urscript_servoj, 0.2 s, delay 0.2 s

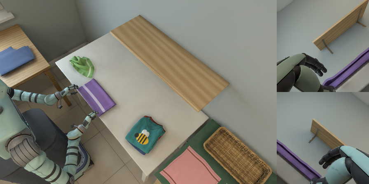R joints 9 35 -52 109 -68 -59 127, 443 -122 29, 84 18 -51, 52 0 86, 33, tips 13 17 104, 18 62 105, 3 63 105. L joints 3 32 -42 109 -76 -47 126, 448 141 29, 84 -18 -51, -52 1 -85, 34, tips 13 -17 104, 18 -63 106, 3 -64 105. Torso joints 230. Base. Camera 315 -739 1276, 33 39 -86, 77 -64 0
servoj([0.1609, 0.6112, -0.9069, 1.9070, -1.1911, -1.0251, 2.2209]) # right
rq_move(150) # right
set_thumb([0.013, 0.017, 0.104]) # right
set_index([0.018, 0.062, 0.105]) # right
set_middle([0.003, 0.063, 0.105]) # right
servoj([0.0495, 0.5630, -0.7363, 1.9089, -1.3352, -0.8155, 2.1965]) # left
rq_move(148) # left
set_thumb([0.013, -0.017, 0.104]) # left
set_index([0.018, -0.063, 0.106]) # left
set_middle([0.003, -0.064, 0.105]) # left
set_torso([0.230])
set_base([0.000, 0.000, 0.0000])

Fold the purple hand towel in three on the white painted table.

servoj([0.1709, 0.5971, -0.9085, 1.8659, -1.2322, -1.0358, 2.2659]) # right
rq_move(141) # right
set_thumb([0.013, 0.015, 0.104]) # right
set_index([0.018, 0.063, 0.105]) # right
servoj([0.0661, 0.5523, -0.7409, 1.8679, -1.3794, -0.8289, 2.2429]) # left
rq_move(144) # left
set_thumb([0.013, -0.015, 0.104]) # left
set_index([0.017, -0.064, 0.106]) # left
set_middle([0.003, -0.063, 0.105]) # left
